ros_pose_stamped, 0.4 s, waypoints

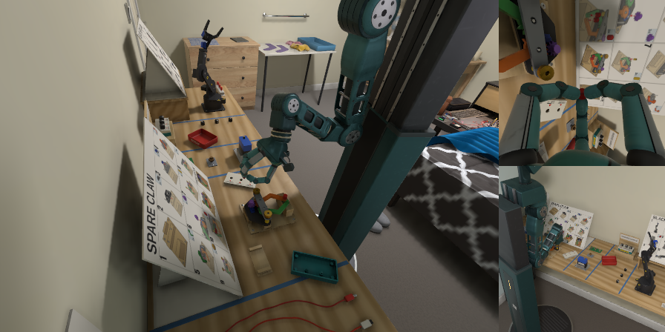R 368 127 102, 72 28 -64, 70 -31 65, 8, tips 0 -12 135, 11 6 136, -10 6 136. Base. Camera 405 629 565, -8 -76 -64, -100 7 5
pose: {position: {x: 0.3680, y: 0.1271, z: 0.1020}, orientation: {x: 0.700, y: 0.573, z: 0.404, w: 0.132}}
gripper: {position: 0.0079}
thumb: {thumb_x: 0.0000, thumb_y: -0.0121, thumb_z: 0.1347}
index: {index_x: 0.0112, index_y: 0.0065, index_z: 0.1358}
middle: {middle_x: -0.0102, middle_y: 0.0059, middle_z: 0.1361}
base: {forward: 0.0000, left: 0.0000, turn_left: 0.000}

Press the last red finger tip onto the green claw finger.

pose: {position: {x: 0.3134, y: 0.1631, z: 0.0953}, orientation: {x: 0.857, y: 0.410, z: 0.310, w: -0.042}}
gripper: {position: 0.0000}
thumb: {thumb_x: 0.0000, thumb_y: -0.0061, thumb_z: 0.1317}
index: {index_x: -0.0018, index_y: -0.0005, index_z: 0.1248}
middle: {middle_x: 0.0028, middle_y: -0.0021, middle_z: 0.1241}
